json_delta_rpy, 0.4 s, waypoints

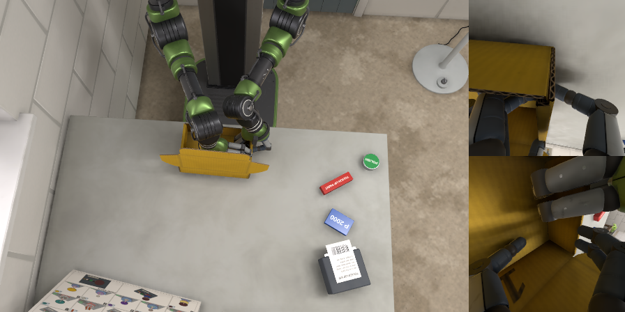R 540 69 46, 13 63 -77, -2 78 63, 76, tips 0 -41 140, 12 53 141, -12 51 141. L 492 111 10, 26 -13 -96, 5 99 -12, 7, tips 0 12 127, 12 -12 129, -12 -12 129. Base. Camera 969 108 1435, -30 -3 -95, -8 100 -1

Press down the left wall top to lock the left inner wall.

{"right": {"position": {"x": -3.1, "y": -2.2, "z": -18.5}, "rotation": {"roll": -3.9, "pitch": 1.0, "yaw": -0.4}, "grip": 0.43, "thumb": {"thumb_x": 0.0, "thumb_y": 0.6, "thumb_z": -0.5}, "index": {"index_x": 0.0, "index_y": -42.3, "index_z": -5.3}, "middle": {"middle_x": 0.0, "middle_y": -35.4, "middle_z": -4.0}}, "left": {"position": {"x": 0.1, "y": 0.0, "z": -1.5}, "rotation": {"roll": 0.1, "pitch": 0.1, "yaw": 0.0}, "grip": 0.05, "thumb": {"thumb_x": 0.0, "thumb_y": -1.4, "thumb_z": -0.8}, "index": {"index_x": 0.0, "index_y": -0.2, "index_z": -0.1}, "middle": {"middle_x": 0.0, "middle_y": -0.2, "middle_z": -0.1}}}
